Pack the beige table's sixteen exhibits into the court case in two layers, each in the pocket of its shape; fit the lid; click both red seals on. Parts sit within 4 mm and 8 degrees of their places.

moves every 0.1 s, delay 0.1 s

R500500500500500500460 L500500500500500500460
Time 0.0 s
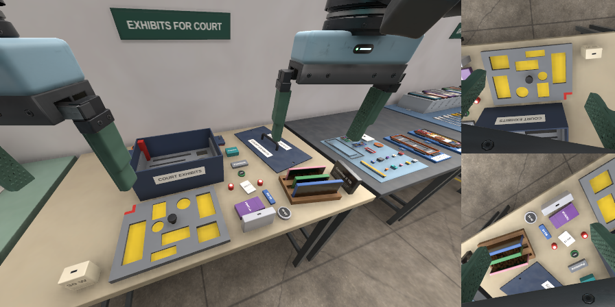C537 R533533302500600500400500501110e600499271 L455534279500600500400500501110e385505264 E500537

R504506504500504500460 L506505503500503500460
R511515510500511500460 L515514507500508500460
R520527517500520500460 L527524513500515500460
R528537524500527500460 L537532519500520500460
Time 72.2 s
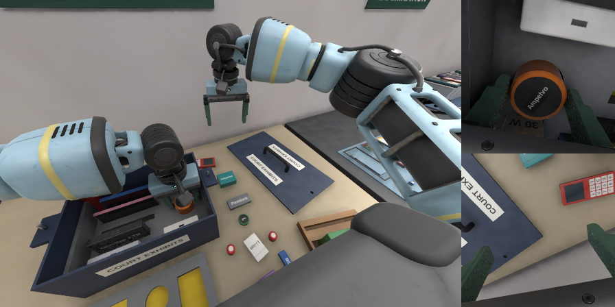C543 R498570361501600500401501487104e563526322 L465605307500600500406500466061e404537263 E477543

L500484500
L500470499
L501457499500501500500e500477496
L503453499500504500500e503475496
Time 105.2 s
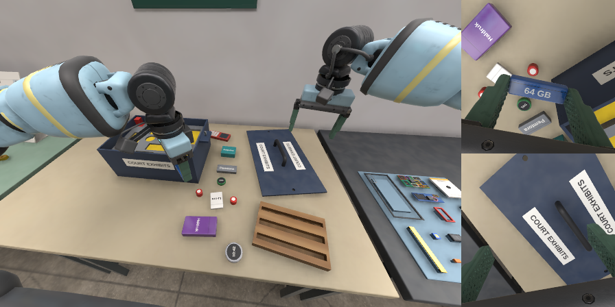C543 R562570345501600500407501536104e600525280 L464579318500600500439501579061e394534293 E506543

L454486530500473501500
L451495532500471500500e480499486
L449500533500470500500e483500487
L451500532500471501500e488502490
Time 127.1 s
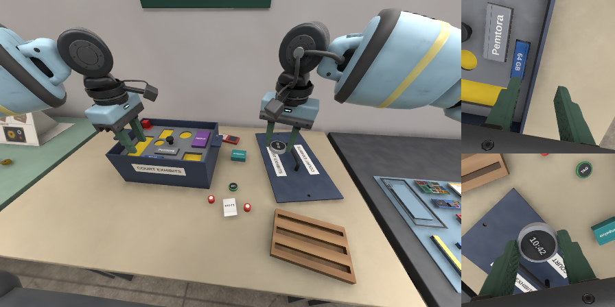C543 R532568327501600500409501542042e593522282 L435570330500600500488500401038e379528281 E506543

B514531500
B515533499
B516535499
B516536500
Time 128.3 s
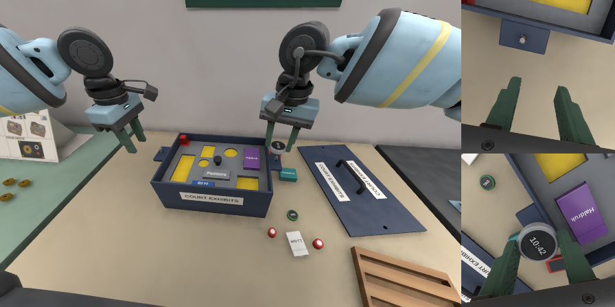C543 R532568327501600500409501542042e593522282 L435570330500600500488500401038e379528280 E506543

B515533500
B514531499
B513530499
B512528500
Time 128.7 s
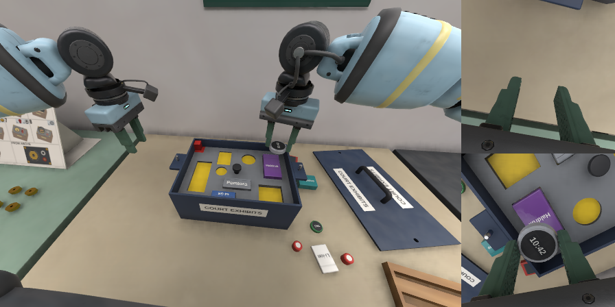C543 R532568327501600500409501542042e593522282 L435570330500600500488500401038e379528280 E506543

B511524500
B510522500
B508519500
B507516500
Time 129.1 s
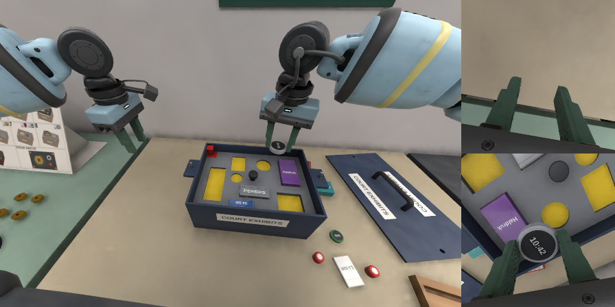C543 R532568327501600500409501542042e593522282 L435570330500600500488500401038e379528280 E506543

B505512499
B504508499
B502505500
hold
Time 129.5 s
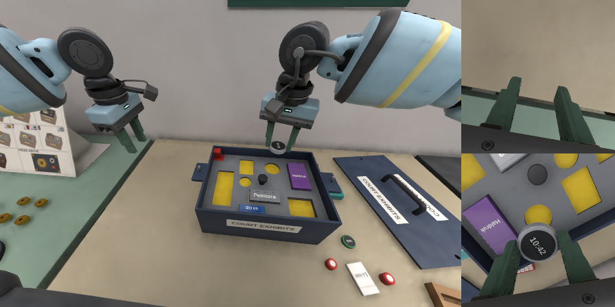C543 R532568327501600500409501542042e594522282 L435570330500600500488500401038e379528280 E506543

hold
hold
hold
hold
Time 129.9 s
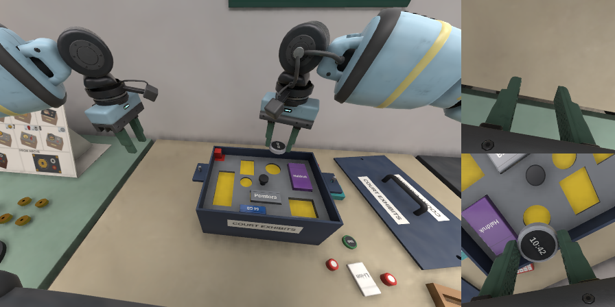C543 R532568327501600500409501542042e593522282 L435570330500600500488500401038e378528280 E506543

hold
hold
hold
R501513500
R501525500
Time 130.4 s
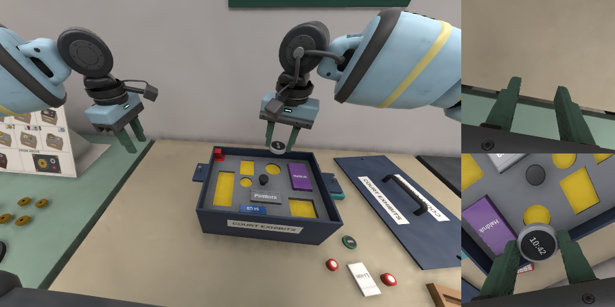C543 R532568327501600500409501542042e593522282 L435570330500600500488500401038e378528280 E506543

R502529500
R502527500
R501522500
R500515500
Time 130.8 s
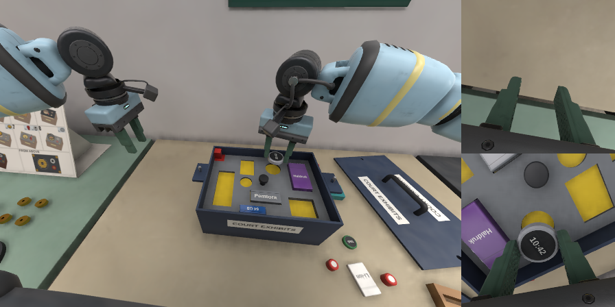C543 R533579327501600499409501542042e595528283 L435570330500600500488500401038e378528280 E506543

hold
R500502500
hold
hold
R500503500
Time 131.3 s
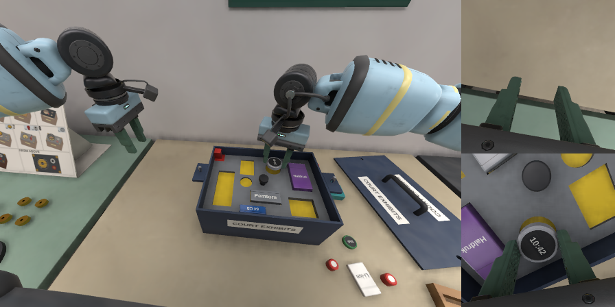C543 R533583327501600500409501542042e595530283 L435570330500600500488500401038e378528280 E506543

R501506500
R501507500
R500507500
R500506500
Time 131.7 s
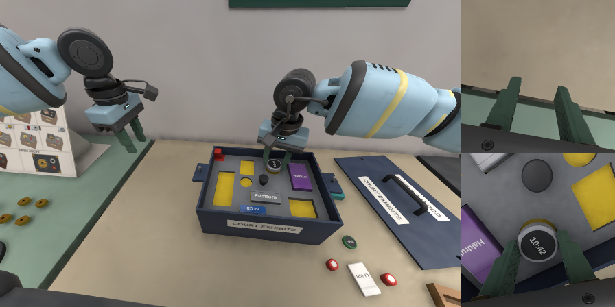C543 R533586327501600500409501542042e596531283 L435570330500600500488500401038e378528280 E506543

R500505500
R500505500
R500506500
hold
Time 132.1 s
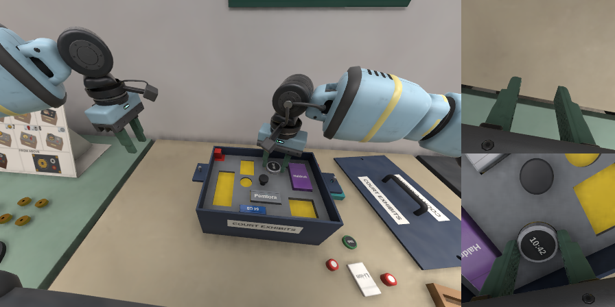C543 R533588327501600500409501542042e596532284 L435570330500600500488500401038e378528280 E506543

hold
hold
R500500500500500500510
R500500500500500500507
hold
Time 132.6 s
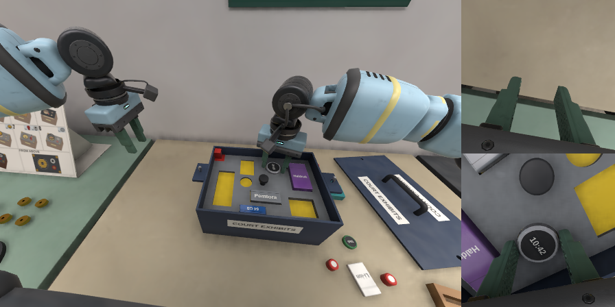C543 R533589327501600500409501542052e596533284 L435570330500600500488500401038e378528280 E506543

R500498500
R501488501500501500500
R503478502500503500515
R508474505500509500500e502484496
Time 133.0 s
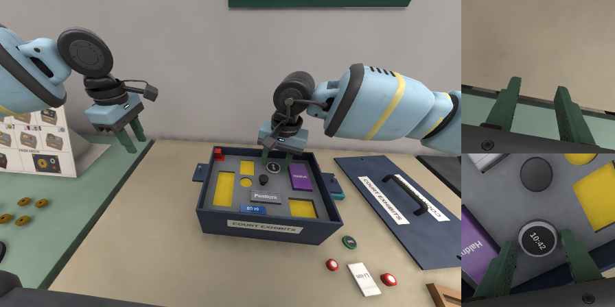C543 R533585327501600500410501543052e596532283 L435570330500600500488500401038e378528280 E506543

R515476509500516500500
R524483515500526500500
R532494519500535500500
R539498523500541500500
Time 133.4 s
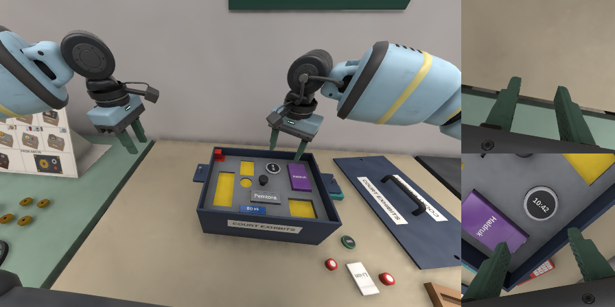C543 R542578332501600499427501569064e598528282 L435571330500600500488500401038e379528281 E506543

R543500525500545500500
R543500526500546500500
R540501525500544499500
R533504521500536499500e500500499
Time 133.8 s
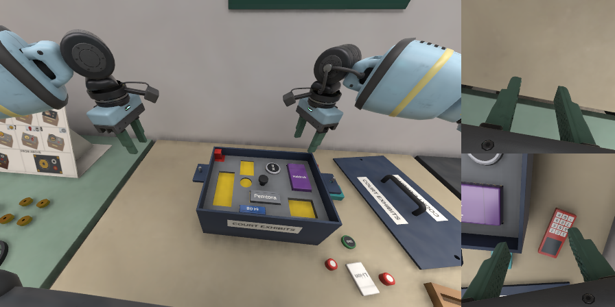C543 R560578343500600499487501599064e602528280 L435571330500600500488500401038e378528281 E506543

R525508516501528500500e500501501
R517520511501520500500
R512535508501514500500
R509545506500510499500
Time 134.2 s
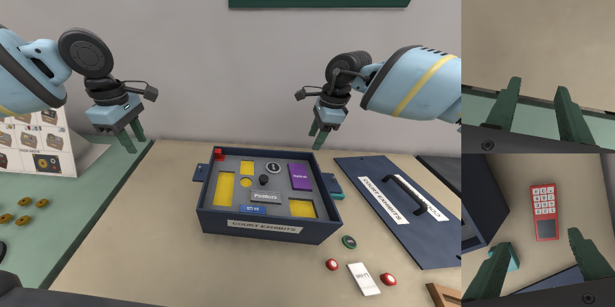C543 R570584349500600499526501596064e602529280 L435570330500600500488500401038e378528281 E506543

R507546504500507500500
R504535503500504500500
R502521501
R500510500
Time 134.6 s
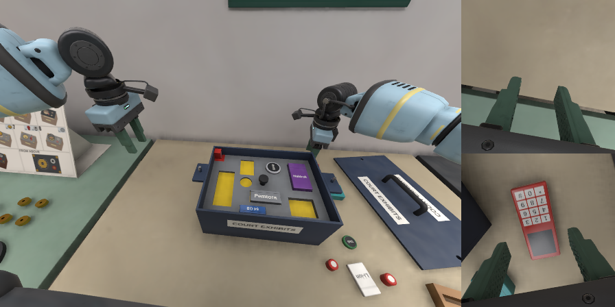C543 R573601351500600499536501593064e603538281 L435570330500600500488500401038e378528280 E506543

R500503500
hold
hold
R499514500
R499526500501500500500
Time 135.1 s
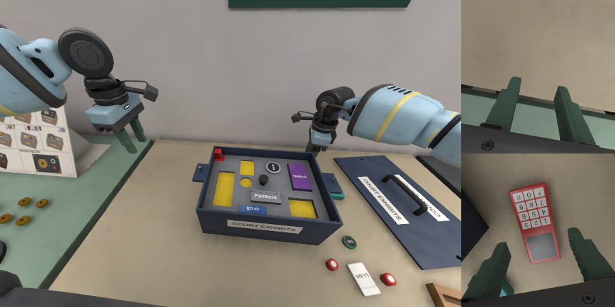C543 R573603351501600499535501594064e603540281 L435570330500600500488500401038e378528280 E506543

R499526500
R500517501
R500509500
hold
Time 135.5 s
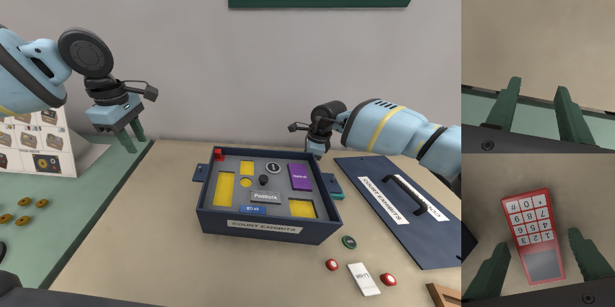C543 R573613351501600499535500594064e602544281 L435570330500600500488500401038e378528280 E506543

hold
R500500500500500500472
hold
hold
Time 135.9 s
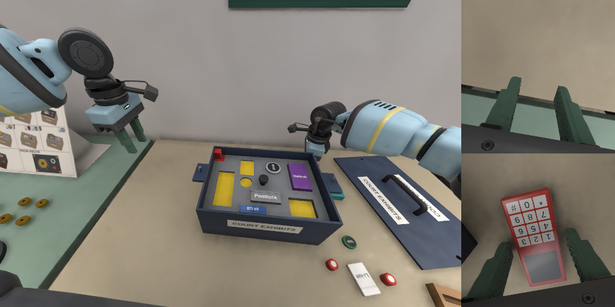C543 R573613351501600500535500594052e602545281 L435570330500600500488500401038e378528280 E506543

hold
hold
hold
R500491500
R500480500
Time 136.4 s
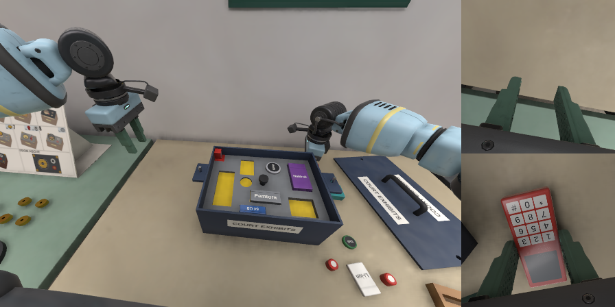C543 R573613350501600499535500594045e602545281 L435570330500600500488500401038e378528280 E506543

R499466500
R497455498500498500500e500475499
R490448494500493500500
R483446490500487500500
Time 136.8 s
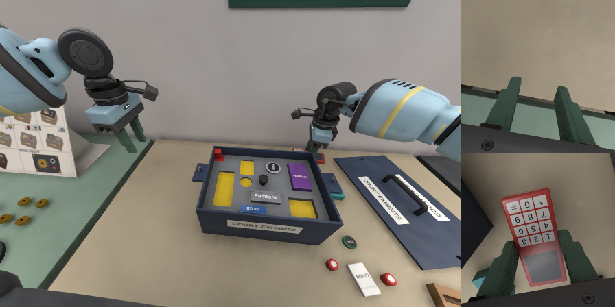C543 R572596350501600500533500594045e603537281 L435570330500600500488500401038e378528280 E506543

R478449488499484500500
R475457486499483500500
R470472485500480500500
R464485483500476500500
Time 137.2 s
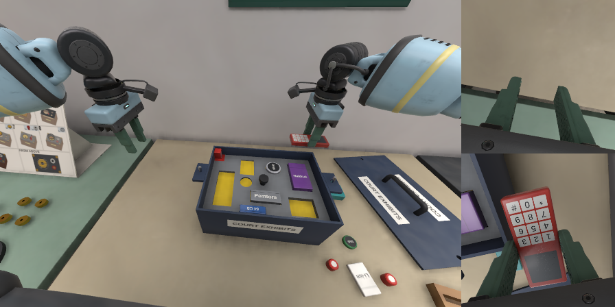C543 R562575345500600500508500600045e602527280 L435570330500600500488500401038e378528280 E506543

R455494477500470500500
R447498473500464500500e484494507
R443500470499461500500
R443500469499461500500
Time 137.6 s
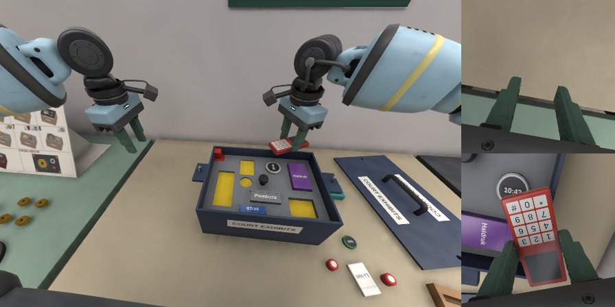C543 R540573335501600500460500592045e597524281 L435570330500600500488500401038e378528280 E506543

R443502468499461500500
R445504469500462500500
R446509470500463501500
R449514472499466501500e467506510
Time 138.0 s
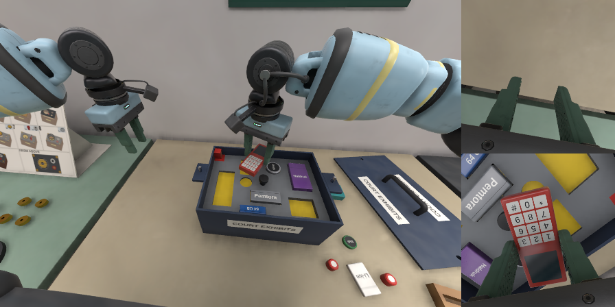C543 R515574321501600500415500553045e585524286 L435570330500600500488500401038e378528280 E506543

R459516478499472500500e472505507
R470515484500479500500
R480512489500486500500
R488509493500492500500
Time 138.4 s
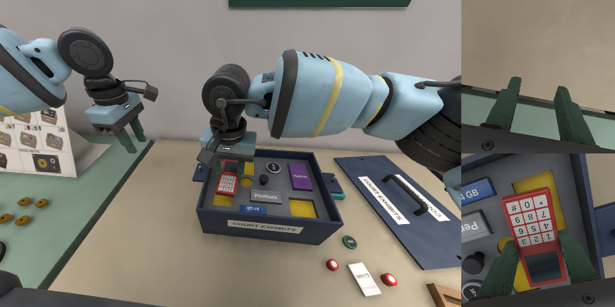C543 R499581312501600500401501517045e572527289 L435570330500600500488500401038e379528280 E506543

R495506497500496501500
hold
hold
hold
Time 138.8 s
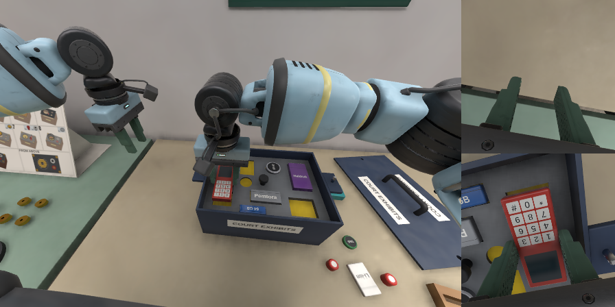C543 R496583311500600500401500511045e570528290 L435570330500600500488500401038e378528280 E506543

R500502500500501499500
R500506500
R500507500
R500507500
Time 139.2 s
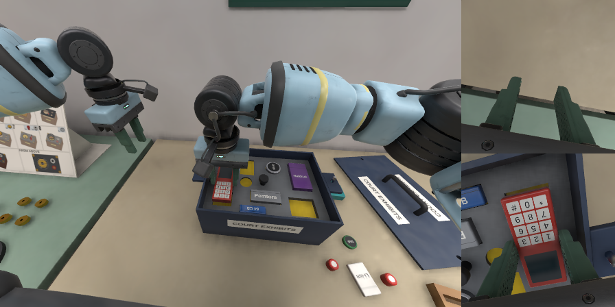C543 R496584311501600500401501512045e570529290 L435570330500600500488500401038e378528280 E506543

R500506500
R500505500
R500505500
R500506500
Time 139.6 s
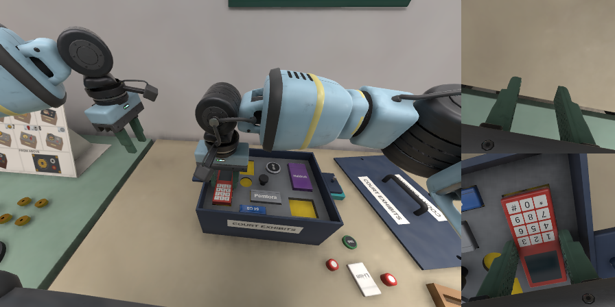C543 R496587311501600500401501512045e570530291 L435570330500600500488500401038e378528280 E506543

R500504500
hold
R500500500
hold
R500500500500500500510
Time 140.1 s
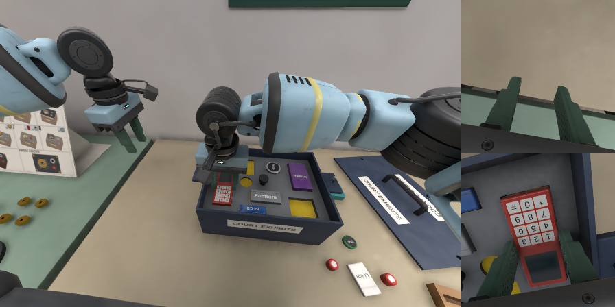C543 R496588311501600500401501512045e570531291 L435570330500600500488500401038e378528280 E506543

R500500500500500500506
hold
hold
R500498500
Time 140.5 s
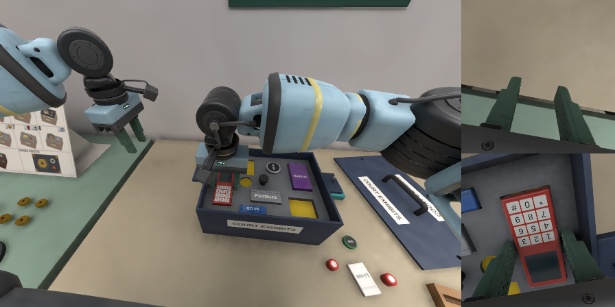C543 R496588311501600500401501512051e570531291 L435570330500600500488500401038e378528280 E506543

R500489500
R501480500
R504476500
R510476501500500500527
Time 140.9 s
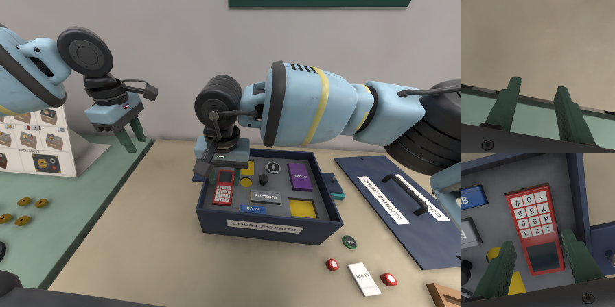C543 R497583311501600500401501512051e570529290 L435570330500600500488500401038e378528280 E506543

R521483503
R533492504
R545497505499501500500e538498491
R555499505
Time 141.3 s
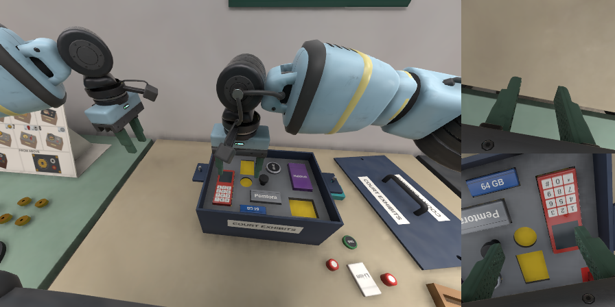C543 R508576312501600500401501512078e578526288 L435570330500600500488500401038e379528280 E506543

R560500505500501500500
R561501506
R560500507500501499500
R559500507e539503476
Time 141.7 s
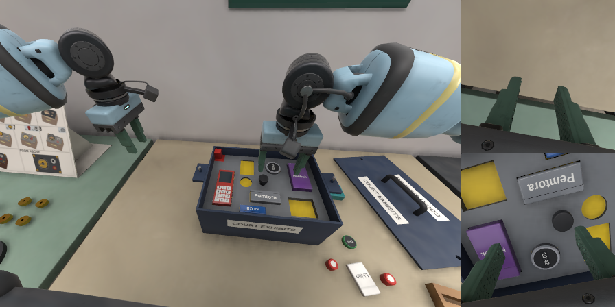C543 R534577315500600500401500514078e599528281 L435570330500600500488500401038e378528280 E506543

R560499508500501500500e538502473
R560499508
R558500508500501500500
R555501508
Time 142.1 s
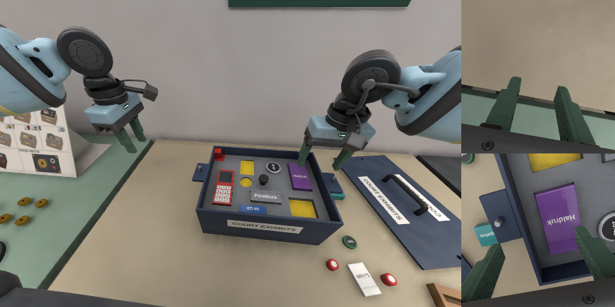C543 R561576317500600499401500515078e616529269 L435570330500600500488500401038e378528280 E506543

R545504506500501499500
R534510504
R523522503
R517533503e508511492
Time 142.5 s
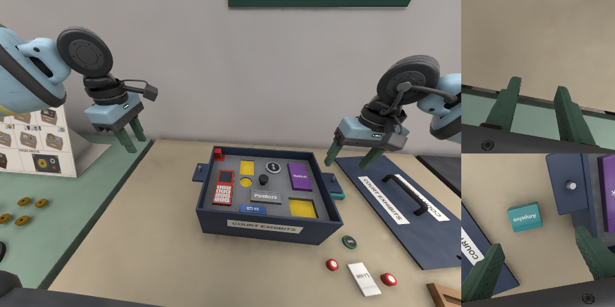C543 R579580319501600499401501516078e625533261 L435570330500600500488500401038e378528280 E506543

R513539503
R510539502
R506531501
R503518500
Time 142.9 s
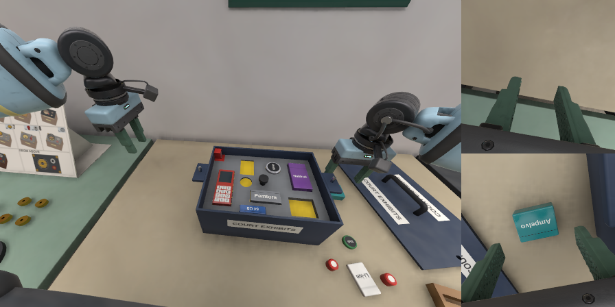C543 R585596320501600499401501516078e628540258 L435570330500600500488500401038e378528280 E506543

R501508500
hold
R500500500
hold
R500502500
R500514501
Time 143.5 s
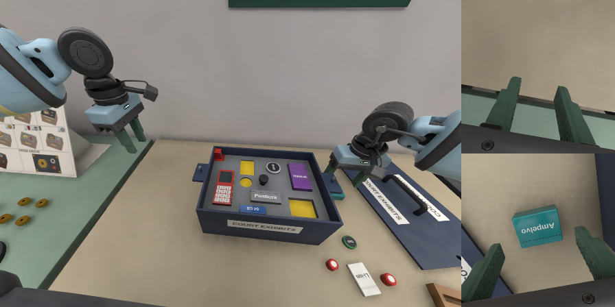C543 R585600320501600499401501516078e628542258 L435570330500600500488500401038e378528280 E506543

R501527501500500501500
R501528500
R500520500
R499510500
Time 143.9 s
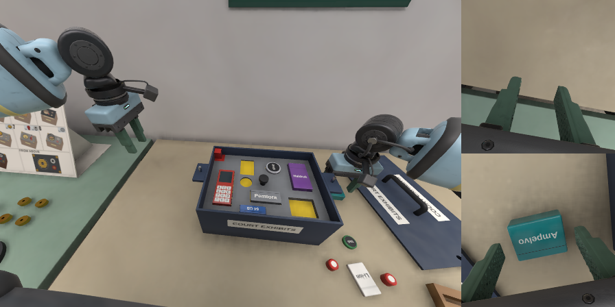C543 R585609320500600499401501516078e628546258 L435570330500600500488500401038e378528280 E506543

hold
hold
R500500500500500500472
hold
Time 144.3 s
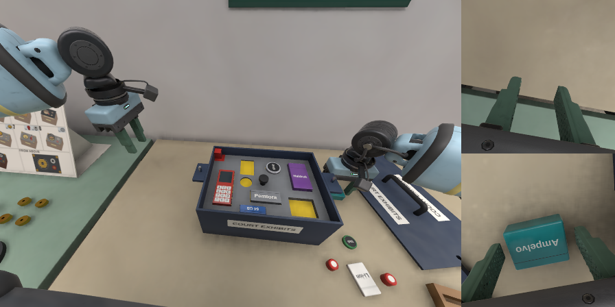C543 R585611320500600499401501516078e628547258 L435570330500600500488500401038e378528280 E506543

hold
hold
hold
hold
R500491500
